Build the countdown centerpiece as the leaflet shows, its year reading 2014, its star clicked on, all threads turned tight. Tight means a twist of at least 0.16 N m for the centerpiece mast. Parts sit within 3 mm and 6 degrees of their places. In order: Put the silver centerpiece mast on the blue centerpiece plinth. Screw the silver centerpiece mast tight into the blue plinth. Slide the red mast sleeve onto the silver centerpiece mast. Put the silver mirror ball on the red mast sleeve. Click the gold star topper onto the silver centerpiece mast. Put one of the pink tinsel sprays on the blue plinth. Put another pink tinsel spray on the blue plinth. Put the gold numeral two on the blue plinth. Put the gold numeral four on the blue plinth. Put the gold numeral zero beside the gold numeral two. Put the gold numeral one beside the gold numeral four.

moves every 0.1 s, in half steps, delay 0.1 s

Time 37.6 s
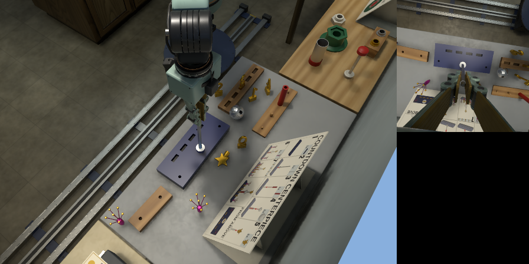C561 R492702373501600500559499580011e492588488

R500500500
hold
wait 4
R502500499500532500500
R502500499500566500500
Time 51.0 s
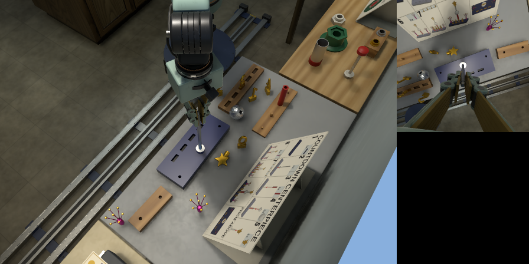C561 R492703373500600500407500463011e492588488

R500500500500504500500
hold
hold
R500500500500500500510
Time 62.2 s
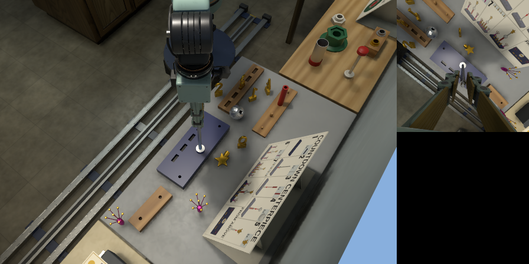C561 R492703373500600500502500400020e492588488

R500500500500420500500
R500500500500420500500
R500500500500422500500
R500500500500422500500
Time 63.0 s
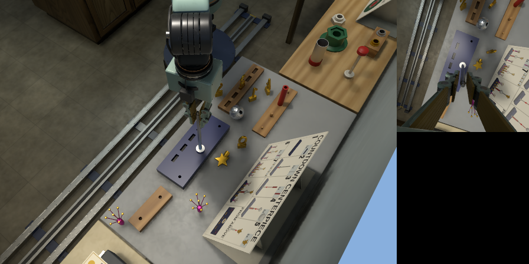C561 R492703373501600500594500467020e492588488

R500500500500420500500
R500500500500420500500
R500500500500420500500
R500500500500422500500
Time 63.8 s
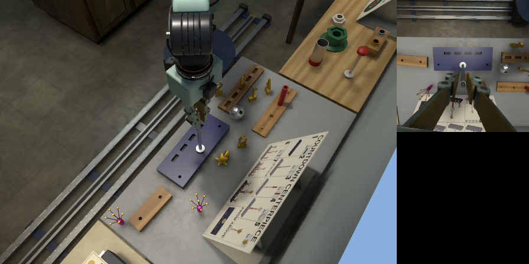C561 R492703373500600500564500577020e492588488

R500502500499422498500
R500500500499420498500
R500500500500420500500
R500500500500420500500
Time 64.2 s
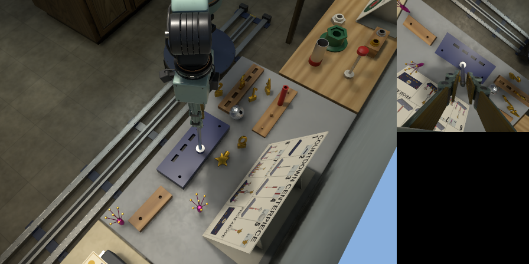C561 R492703373501600500509500600020e492588488

R500500500498422501500
R500500500498422501500
R502500499500420500500
R500500500500420500500
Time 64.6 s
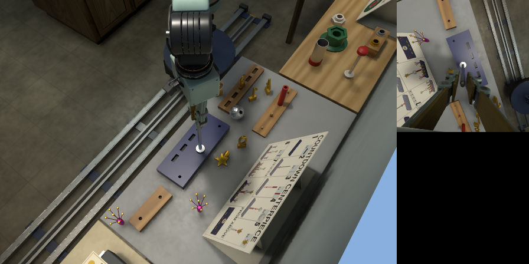C561 R492703373500600500451500587020e492588488

R500500500500420500500
R500498500500420500500
R500500500500424500500
R500502500500448500500
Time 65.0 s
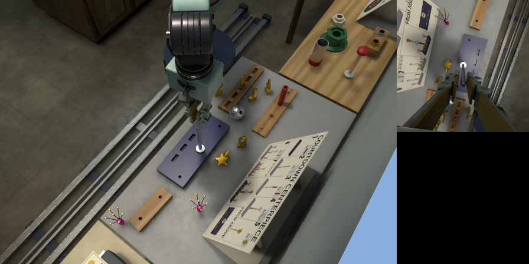C561 R492703373500600500410500544020e492588488

R500500500
hold
hold
R500500500500500500488
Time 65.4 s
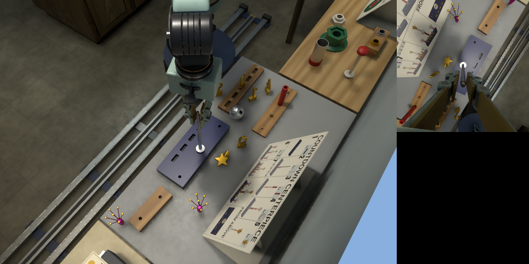C561 R492703373500600500404500529020e492589487

R500500500
hold
hold
R500500500500502500500
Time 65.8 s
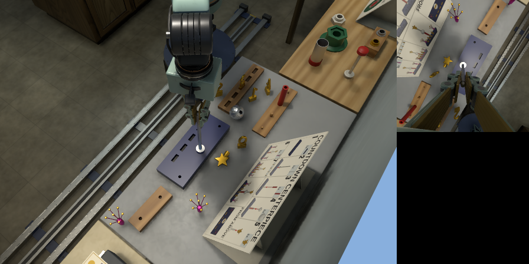C561 R492703373500600500404500529011e492589487

R500500500500528500497
R500500500500560500497
R500500500500576500497
R500500500500580500497
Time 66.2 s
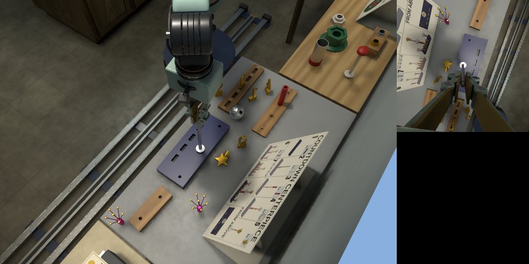C561 R492703373500600500417500555011e492589487

R500500500500580500497
R500500500500580500497
R500500500500580500497
R500500500500580500497
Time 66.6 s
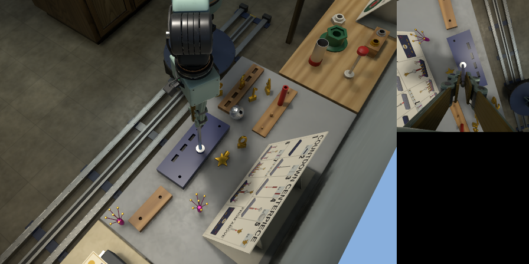C561 R492703373500600500463500593011e492588488

R500500500500580500497
R500500500500580500505
R500500500500580500500
R500500500502580499500
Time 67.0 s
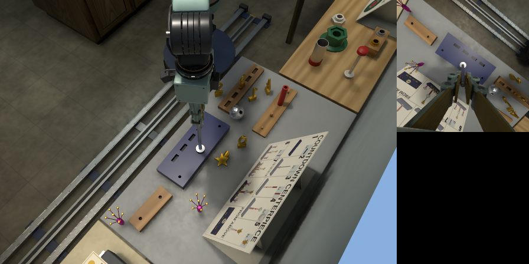C561 R492703373500600500523500597011e492588488

R500500500502578499500
R500500500500578500500
R500500500500580500500
R500500500500580500500
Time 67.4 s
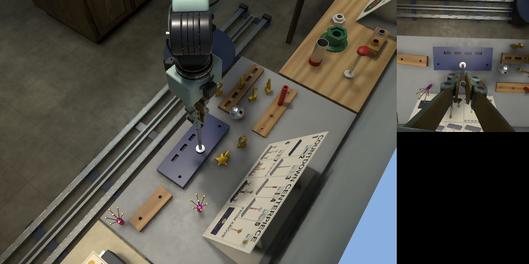C561 R492703373500600500574500567011e492588488

R500500500500580500500
R500500500500580500500
R500500500502580499500
R500500500502578499500
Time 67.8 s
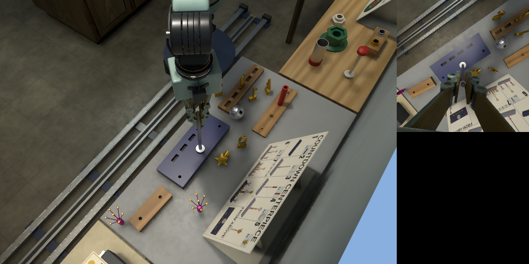C561 R492703373500600500599500513011e492588488

R500500500500578500500
R500500500500580500500
R500500500500580500500
R500500500500580500500
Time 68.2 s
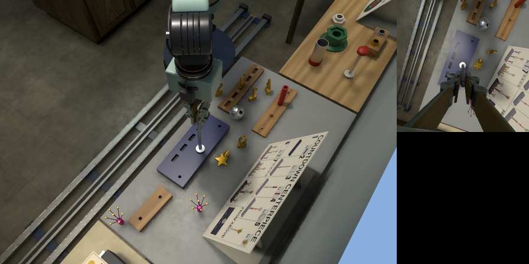C561 R492703373501600500589500454011e492588488

R500500500500580500500
R500500500500578500500
R502500499500578500500
R502500499500580500500
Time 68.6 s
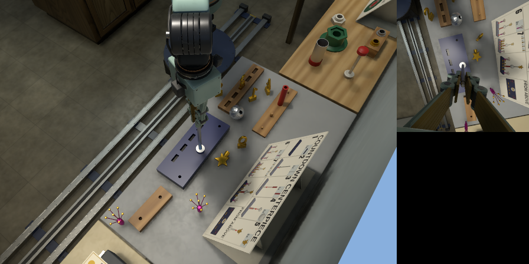C561 R492703373500600500548500412011e492588488

R500500500502580499500
R500500500502580499500
R500500500500580500500
R500500500500580500500
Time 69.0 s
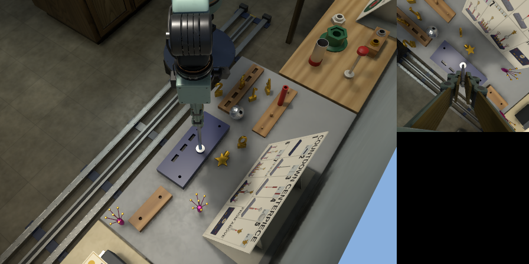C561 R492703373500600500481500402011e492589487

R500500500500578500500
R500500500500578500500
R502500499500580500500
R500500500500580500500
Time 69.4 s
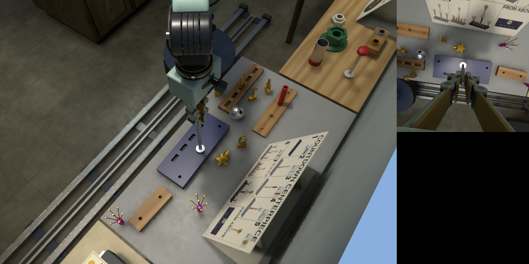C561 R492703373500600500435500424011e492589487

R500500500500580500500
R500500500500574500500
R502500499500546500500
hold
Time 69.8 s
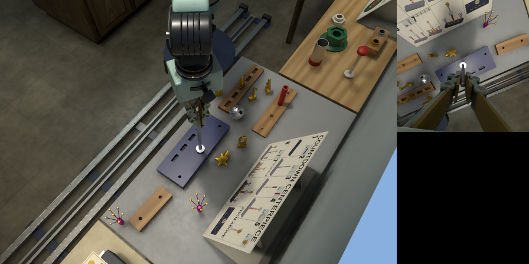C561 R492703373500600500404500471011e492589488

hold
R500500500
R500500500500500500510
R500500500500500500509
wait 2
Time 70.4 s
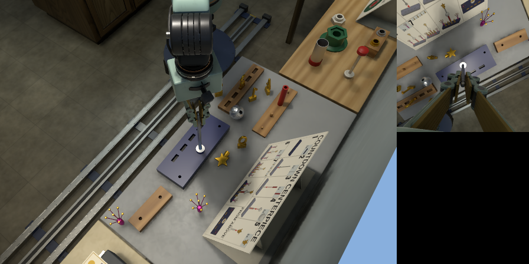C561 R492703373500600500404500473013e492589488

R500500500500494500500
R500500500500466500500
R500500500500438500500
R500500500500424500500
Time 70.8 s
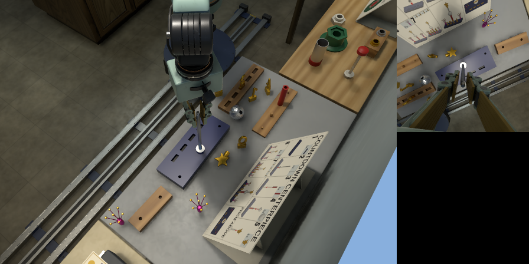C561 R492703373500600500407500463020e492589488

R500500500500420500500
R500500500500420500500
R500500500500420500500
R500500500500420500500
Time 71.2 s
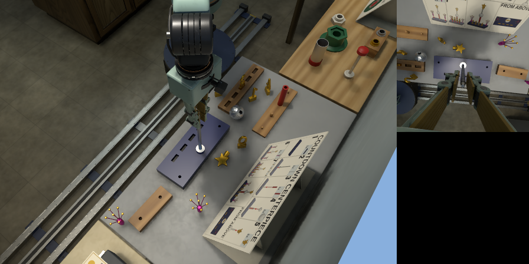C561 R492703373500600500444500417020e492589487

R500500500499420498500
R500500500499420498500
R500500500500420500500
R500500500500422500500
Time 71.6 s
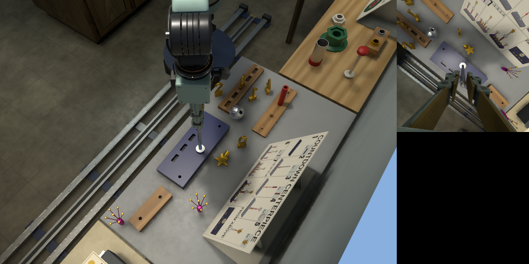C561 R492703373501600500509500400020e492589488

R500500500500422500500
R498500501500420500500
R500500500498420501500
R500500500498422501500
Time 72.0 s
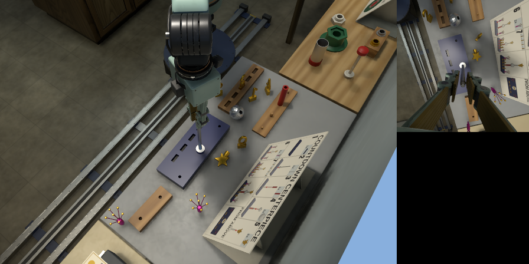C561 R492703373501600500564500423020e492588488

R500498500500420500500
R500502500500420500500
R500502500500422500500
R500498500500422500500
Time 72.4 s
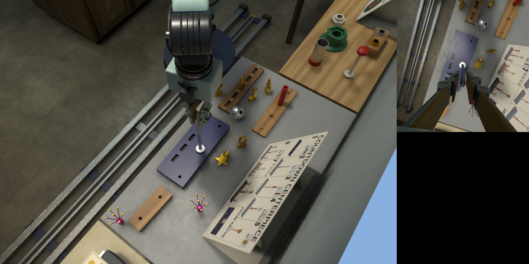C561 R492703373501600500594499466020e492588488

R500500500500420500500
R500502500500420500500
R500500500500420500500
R500500500500422500500
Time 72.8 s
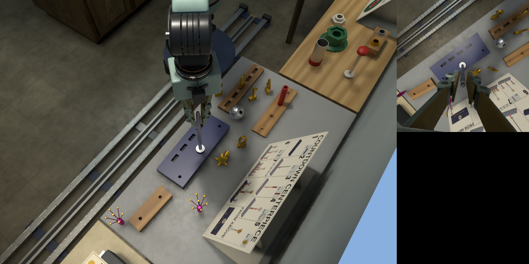C561 R492703373501600500597499525020e492589487

R500500500500422500500
R500500500498420501500
R500500500498420501500
R500498500500422500500
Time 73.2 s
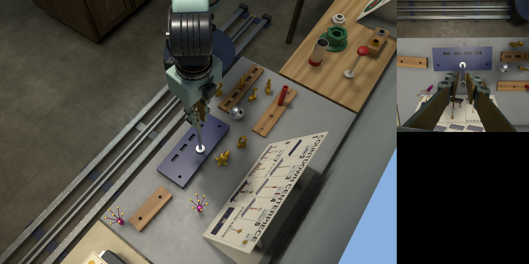C561 R492704373500600500565500576020e492589487

R502500499500420500500
R500502500500420500500
R500500500500422500500
R500500500500422500500
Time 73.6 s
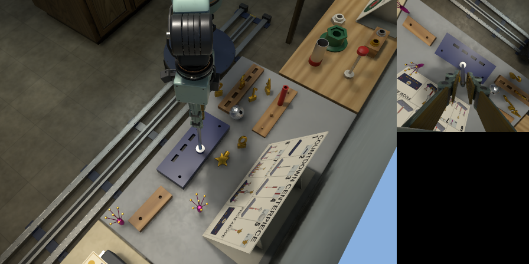C561 R492703373500600500511500599020e492589488

R500500500500420500500
R500498500500420500500
R500500500500420500500
R500500500499422498500
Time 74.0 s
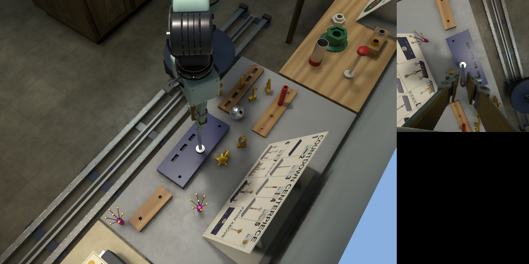C561 R492703373500600500446500584020e492589487

R500500500499422498500
R500500500500420500500
R500500500498430501500
R500500500498460501500
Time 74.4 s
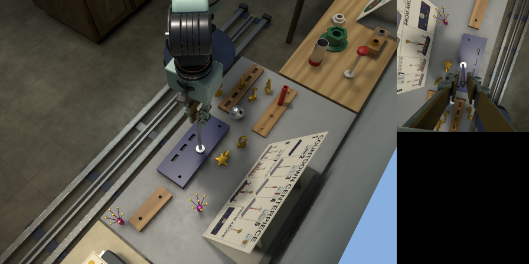C561 R492703373501600500411500545020e492589487

hold
hold
hold
R500498500500502500480
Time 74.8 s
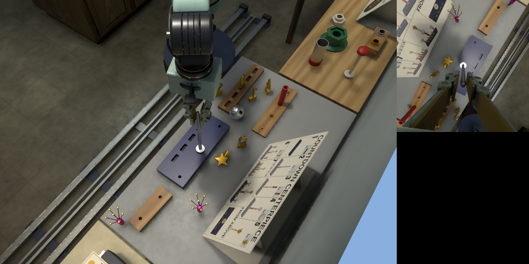C561 R492703373500600500404500529020e492588488

R500500500
hold
hold
R500500500500510500500
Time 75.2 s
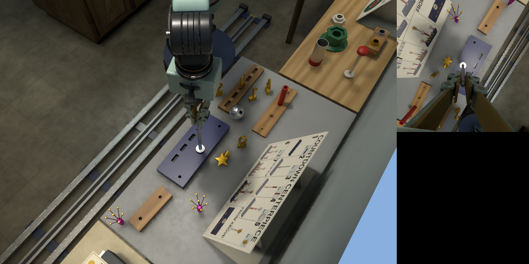C561 R492703373500600500404500530011e492588488

R500500500500540500500
R500500500502568499500
R500500500502578499500
R500500500500578500500
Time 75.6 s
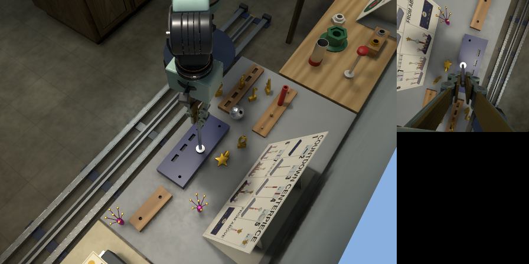C561 R492703373500600500416500555011e492588488

R500500500500580500500
R500500500500580500500
R500500500500580500500
R502500499500580500500
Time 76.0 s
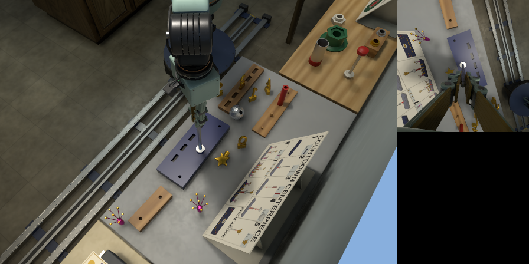C561 R492703373500600500462500593011e492588488

R502500499500580500500
R500500500502578499500
R500500500500578500500
R500500500500580500500
